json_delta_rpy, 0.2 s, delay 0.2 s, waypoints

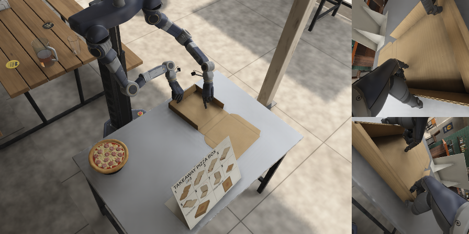R 400 75 884, 1 -35 -94, 100 3 0, 7, tips 16 33 123, 17 66 125, 6 45 63, -10 43 56, -22 42 51. L 555 234 869, 20 23 -95, -41 90 13, 73, tips 15 12 123, 15 -108 123, 6 -44 74, -10 -40 66, -21 -39 60. Base. Camera 1205 -977 2389, -37 49 -79, 77 64 4

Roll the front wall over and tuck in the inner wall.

{"right": {"position": {"x": 0.0, "y": 0.0, "z": -2.0}, "rotation": {"roll": 0.1, "pitch": 0.1, "yaw": 1.0}, "grip": 0.00, "thumb": {"thumb_x": 1.5, "thumb_y": 20.3, "thumb_z": -6.3}, "index": {"index_x": 1.2, "index_y": -20.3, "index_z": -6.9}, "middle": {"middle_x": 0.1, "middle_y": -1.5, "middle_z": 4.8}, "ring": {"ring_x": 0.1, "ring_y": -2.1, "ring_z": 4.2}, "little": {"little_x": 1.8, "little_y": -1.9, "little_z": 4.4}}, "left": {"position": {"x": -2.0, "y": -0.6, "z": -6.9}, "rotation": {"roll": 1.4, "pitch": 1.2, "yaw": -0.2}, "thumb": {"thumb_x": -0.8, "thumb_y": -0.1, "thumb_z": 0.0}, "index": {"index_x": 4.8, "index_y": -5.0, "index_z": -2.6}, "middle": {"middle_x": 0.0, "middle_y": 0.0, "middle_z": 0.1}, "ring": {"ring_x": -0.1, "ring_y": 0.0, "ring_z": -0.6}, "little": {"little_x": 0.3, "little_y": -0.1, "little_z": -0.7}}, "base": {"forward": 0.2, "left": 0.4, "turn_left": 0.0}}
